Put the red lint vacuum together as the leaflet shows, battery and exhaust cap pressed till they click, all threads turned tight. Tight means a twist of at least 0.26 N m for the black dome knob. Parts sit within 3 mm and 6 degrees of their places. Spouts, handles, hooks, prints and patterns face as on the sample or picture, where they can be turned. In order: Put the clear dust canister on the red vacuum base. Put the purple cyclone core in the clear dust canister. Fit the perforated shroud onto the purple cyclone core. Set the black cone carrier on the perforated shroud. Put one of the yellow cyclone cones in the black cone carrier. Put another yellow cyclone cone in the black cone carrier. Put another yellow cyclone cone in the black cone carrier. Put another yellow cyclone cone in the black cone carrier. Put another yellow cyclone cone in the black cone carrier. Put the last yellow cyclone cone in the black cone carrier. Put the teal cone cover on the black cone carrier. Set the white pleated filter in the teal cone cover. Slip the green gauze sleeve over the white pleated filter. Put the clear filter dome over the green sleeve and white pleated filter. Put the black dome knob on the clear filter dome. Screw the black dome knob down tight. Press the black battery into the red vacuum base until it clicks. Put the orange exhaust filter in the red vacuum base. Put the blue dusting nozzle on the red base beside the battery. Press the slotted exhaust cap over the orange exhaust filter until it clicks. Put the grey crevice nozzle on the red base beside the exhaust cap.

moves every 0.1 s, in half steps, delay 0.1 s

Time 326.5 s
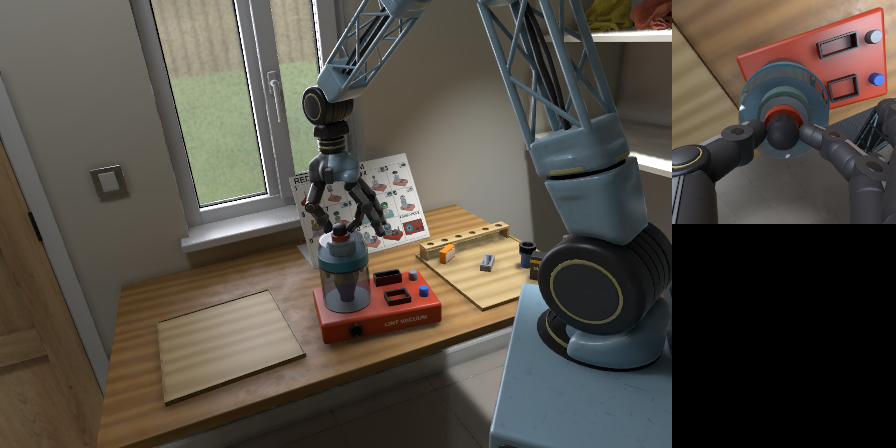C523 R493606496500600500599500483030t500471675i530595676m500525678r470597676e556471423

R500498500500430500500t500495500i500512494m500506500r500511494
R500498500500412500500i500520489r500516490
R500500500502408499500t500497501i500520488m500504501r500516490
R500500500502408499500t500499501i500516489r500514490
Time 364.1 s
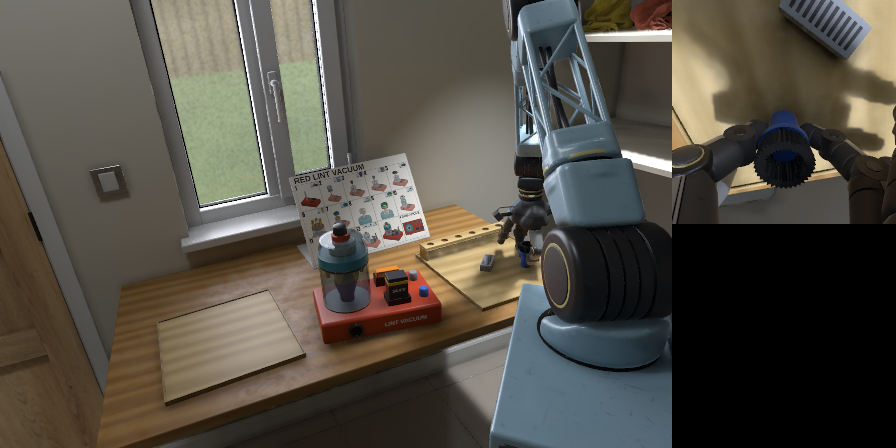C523 R621662539500600500494500600026t500474675i530606671m500524677r470608670e592499477

R431468459500512500500i500495503r500492504
R409472449500514500500
R401474444500516500500
R401474444500516500500r500496501
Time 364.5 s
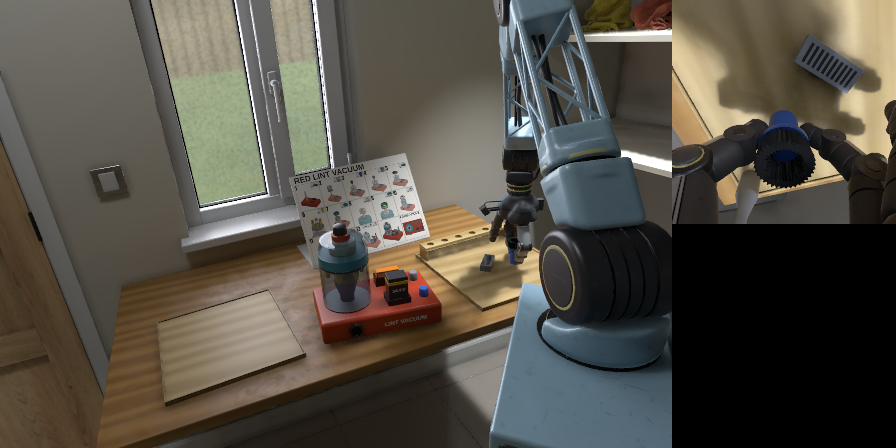C523 R606655530500600500503500600026t500474675i530601674m500524677r470598675e581489466

R398476443498516501500
R400476442498516501500
R400476442498516501500
R398474443498516501500
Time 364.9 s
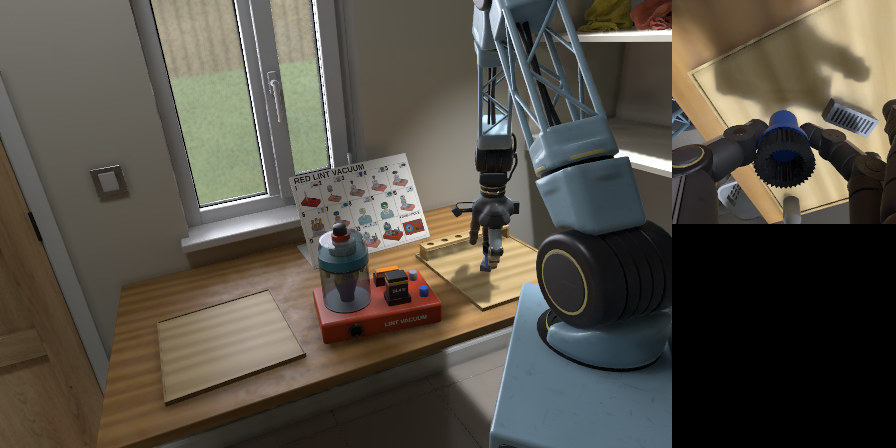C523 R585650518501600500515499599026t500474675i530601674m500524677r470594676e568483455

R399474445498516501500
R399476445498516501500
R401476444500516500500
R406478446500514500500
